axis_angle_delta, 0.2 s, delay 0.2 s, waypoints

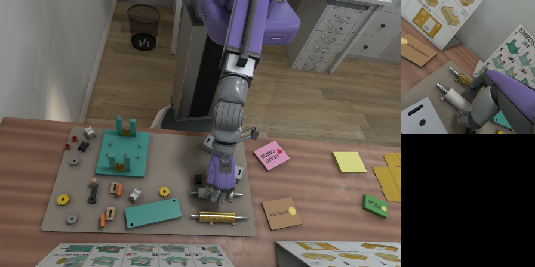R 619 -203 52, 0 -1 -100, 98 -18 0, 42, tips 15 19 122, 21 76 123, 4 76 123, -12 77 120, -27 77 107. Base. Camera 885 -458 766, -52 28 -81, 23 96 18

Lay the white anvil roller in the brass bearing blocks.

position: 0.0 -0.1 -2.5; gripper: 4.2; thumb: 0.0 0.0 0.0; index: 0.0 0.0 0.0; middle: 0.0 0.0 0.0; ring: 0.0 0.1 0.0; little: 0.0 0.0 0.0
base: 0.0 0.0 0.0
